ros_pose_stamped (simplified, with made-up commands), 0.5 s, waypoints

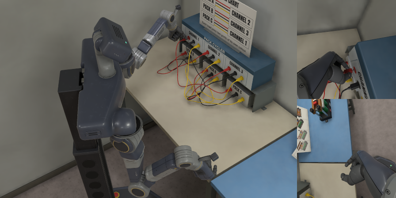R 422 -210 1030, 52 73 -44, 18 -59 -78, 13, tips 15 27 124, 15 67 125, 6 43 74, -10 41 66, -22 39 60. L 463 721 1029, 70 -14 -70, 39 -74 54, 2, tips 16 -34 124, 16 -57 126, 7 -45 62, -10 -44 56, -22 -42 51. Base. Camera 138 -1082 2266, 3 73 -69, 99 -10 -6
right_pose: {position: {x: 0.4224, y: -0.2104, z: 1.0304}, orientation: {x: -0.846, y: 0.045, z: -0.285, w: 0.448}}
right_gripper: {position: 0.0132}
right_thumb: {thumb_x: 0.0154, thumb_y: 0.0270, thumb_z: 0.1242}
right_index: {index_x: 0.0149, index_y: 0.0673, index_z: 0.1251}
right_middle: {middle_x: 0.0062, middle_y: 0.0431, middle_z: 0.0736}
right_ring: {ring_x: -0.0100, ring_y: 0.0405, ring_z: 0.0657}
right_little: {little_x: -0.0215, little_y: 0.0390, little_z: 0.0596}
left_pose: {position: {x: 0.4632, y: 0.7206, z: 1.0291}, orientation: {x: 0.873, y: 0.299, z: 0.333, w: 0.196}}
left_gripper: {position: 0.0024}
left_thumb: {thumb_x: 0.0158, thumb_y: -0.0339, thumb_z: 0.1241}
left_index: {index_x: 0.0164, index_y: -0.0574, index_z: 0.1256}
left_middle: {middle_x: 0.0067, middle_y: -0.0452, middle_z: 0.0624}
left_ring: {ring_x: -0.0100, ring_y: -0.0435, ring_z: 0.0559}
left_little: {little_x: -0.0217, little_y: -0.0416, little_z: 0.0510}
base: {forward: 0.0000, left: 0.0000, turn_left: 0.000}

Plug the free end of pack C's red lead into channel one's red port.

right_pose: {position: {x: 0.4225, y: -0.2112, z: 1.0302}, orientation: {x: -0.846, y: 0.045, z: -0.285, w: 0.448}}
right_gripper: {position: 0.0139}
right_thumb: {thumb_x: 0.0156, thumb_y: 0.0268, thumb_z: 0.1242}
right_index: {index_x: 0.0148, index_y: 0.0675, index_z: 0.1251}
right_middle: {middle_x: 0.0061, middle_y: 0.0433, middle_z: 0.0739}
right_ring: {ring_x: -0.0100, ring_y: 0.0406, ring_z: 0.0657}
right_little: {little_x: -0.0213, little_y: 0.0389, little_z: 0.0596}
left_pose: {position: {x: 0.4695, y: 0.7200, z: 1.0314}, orientation: {x: 0.854, y: 0.355, z: 0.336, w: 0.177}}
left_gripper: {position: 0.0000}
left_thumb: {thumb_x: 0.0181, thumb_y: -0.0478, thumb_z: 0.1197}
left_index: {index_x: 0.0183, index_y: -0.0428, index_z: 0.1200}
left_ring: {ring_x: -0.0101, ring_y: -0.0437, ring_z: 0.0557}
left_little: {little_x: -0.0212, little_y: -0.0415, little_z: 0.0513}
base: {forward: 0.0000, left: -0.0006, turn_left: -0.001}
